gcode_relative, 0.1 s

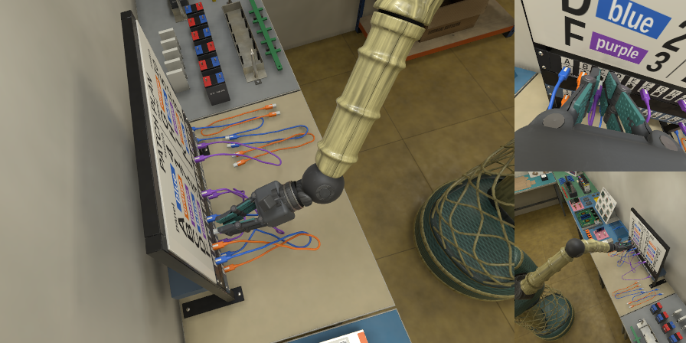R 1010 -246 1038, 93 -18 -33, -19 -98 0, 13. Base. Camera 981 39 1757, -11 -46 -88, -89 43 -12

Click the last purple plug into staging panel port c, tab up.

G91 G1 X2.6 Y-0.5 Z0.4 A0.0 B0.0 C0.0 S0.0
